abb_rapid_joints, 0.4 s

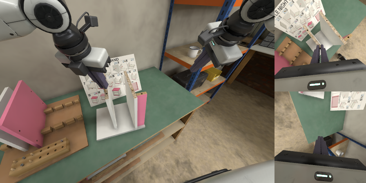R joints 96 72 -66 121 80 -102 -42, 460 -361 362, 46 -14 -87, 88 -3 47, 0. L joints 107 25 -86 101 92 -85 49, 485 29 334, 31 -16 -94, -47 -88 0, 6. Torso joints 397. Base. Head -15 43. Camera 150 -21 591, 70 -19 -69, -26 -97 0
T_ROB_R: MoveAbsJ [96.1,72.0,-66.4,120.9,80.0,-101.8,-41.6], vmax, fine, tool0;
T_ROB_R: g_MoveTo 0.0;
T_ROB_L: MoveAbsJ [107.4,25.4,-85.9,101.4,92.4,-85.0,49.4], vmax, fine, tool0;
T_ROB_L: g_MoveTo 6.0;
Set_torso [397.1];
Set_base [0.0,0.0,0.0];
Set_head [-14.9,43.4];

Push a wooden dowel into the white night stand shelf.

T_ROB_R: MoveAbsJ [96.1,72.0,-66.4,121.0,80.0,-101.7,-41.6], vmax, fine, tool0;
T_ROB_R: g_MoveTo 5.0;
T_ROB_L: MoveAbsJ [107.8,25.3,-87.3,101.7,92.5,-83.8,49.7], vmax, fine, tool0;
T_ROB_L: g_MoveTo 0.0;
Set_base [0.1,-0.1,0.0];
